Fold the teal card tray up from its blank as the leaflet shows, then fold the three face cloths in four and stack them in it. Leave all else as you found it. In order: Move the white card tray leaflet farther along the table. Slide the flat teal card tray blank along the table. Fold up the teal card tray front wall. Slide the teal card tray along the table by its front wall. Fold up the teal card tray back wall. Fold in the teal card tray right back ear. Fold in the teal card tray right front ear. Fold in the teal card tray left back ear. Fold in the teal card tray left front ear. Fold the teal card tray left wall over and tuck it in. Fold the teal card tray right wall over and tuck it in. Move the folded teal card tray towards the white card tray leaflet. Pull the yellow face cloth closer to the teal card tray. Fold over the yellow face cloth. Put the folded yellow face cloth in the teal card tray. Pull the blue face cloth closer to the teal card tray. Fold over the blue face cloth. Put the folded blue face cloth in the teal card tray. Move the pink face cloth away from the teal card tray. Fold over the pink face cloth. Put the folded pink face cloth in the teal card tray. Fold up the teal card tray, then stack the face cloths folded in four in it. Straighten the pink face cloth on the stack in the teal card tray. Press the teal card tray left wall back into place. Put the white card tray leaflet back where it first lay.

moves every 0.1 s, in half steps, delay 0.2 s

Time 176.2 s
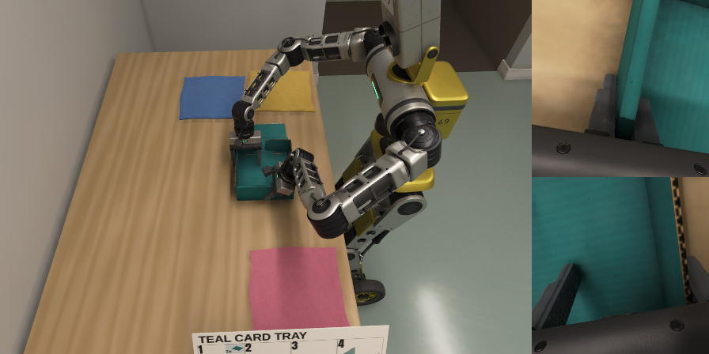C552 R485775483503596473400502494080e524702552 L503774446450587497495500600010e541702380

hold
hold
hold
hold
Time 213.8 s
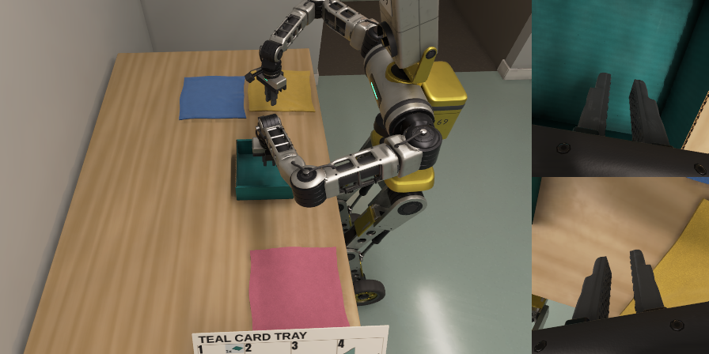C552 R508743535500600500431500572020e550678592 L507759472500599512600499506019e530691398

R514502551500468500500 L521482503489500499500
R512502550500468500500 L521484503489500499500
R512502550500466500500 L523488502491500500500
R515502549502466501500 L526492501491500500500
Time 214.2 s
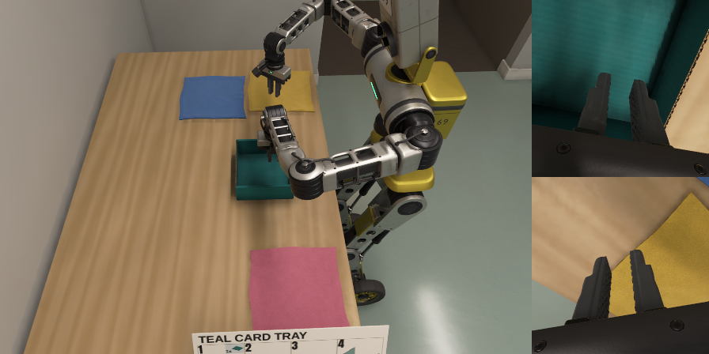C552 R511743546500600500415500552020e560679598 L511755473501600504600499506019e529688401

R514504546502468501500 L526496501492500498500
R512504545500468500500 L526500501
R513504544500468500500 L529502500
R513504542500466500500 L531502499
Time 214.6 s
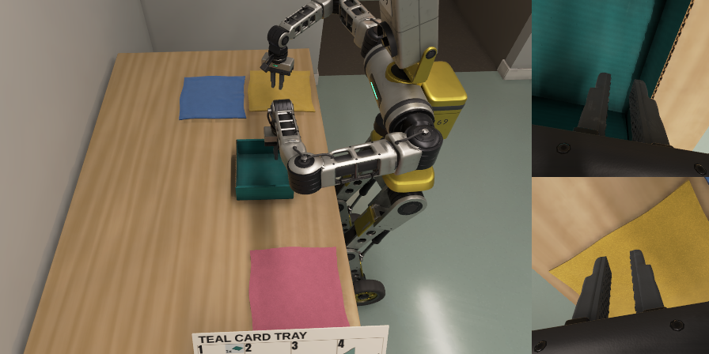C552 R513744557500600500404500529020e570680601 L517753473501600499600499506019e528687403

R513506542501466498500 L529502500
R512506536501472498500 L524504500
R509506528500478500500 L522504501e499496502
R507504519500482500500 L515504501
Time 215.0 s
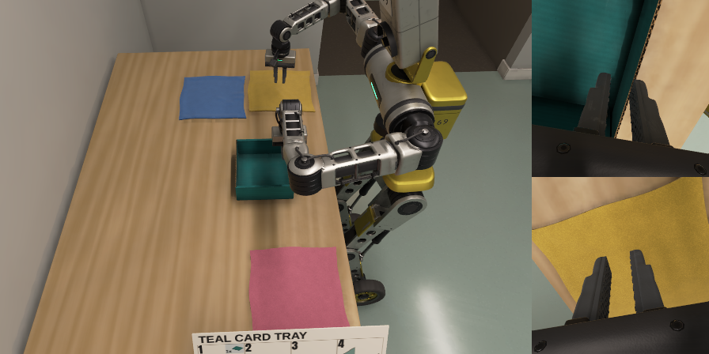C552 R516745566501600500400501505020e577680603 L523754473501600499600499506019e528688403

R505504513500488500500 L511502501
hold
hold
R500500500
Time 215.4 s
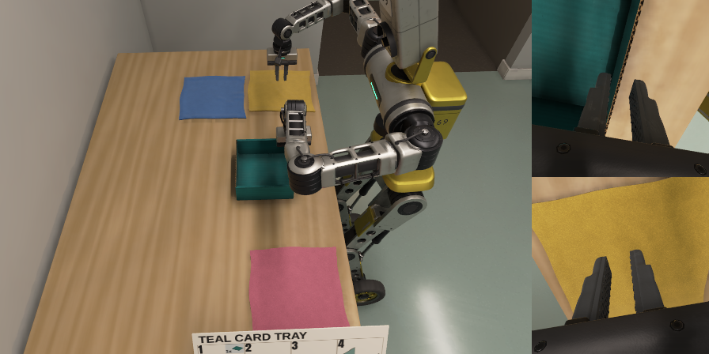C552 R517745569500600500400500495020e579680604 L526754474501600499600499506019e528687403

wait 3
R502498501
hold
hold
R501500498
hold
